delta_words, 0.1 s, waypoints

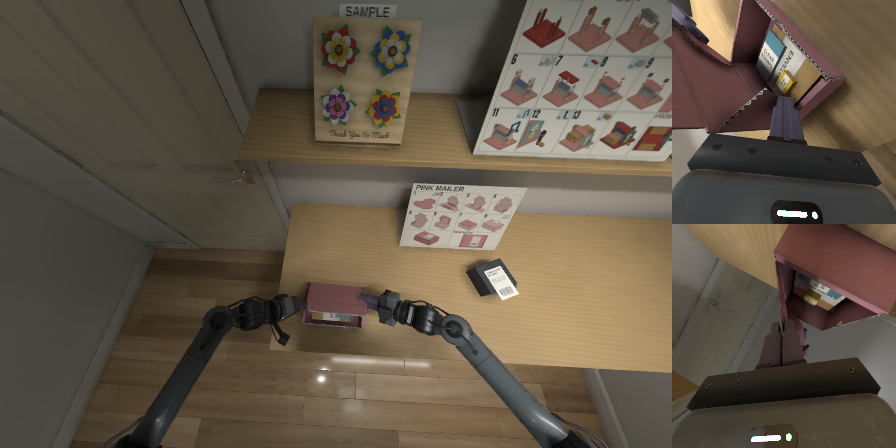R 91 800 119, -82 45 35, 0 61 -79, 6. L -106 827 99, 62 75 21, -71 66 -26, 0. Base. Head 0 63. Camera 945, 0 89 45, 100 0 0

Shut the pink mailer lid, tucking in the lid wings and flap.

R down 26 near 20 tipaway 18 close 6 L left 1 down 27 near 9 tipaway 0 B500499500 E498500
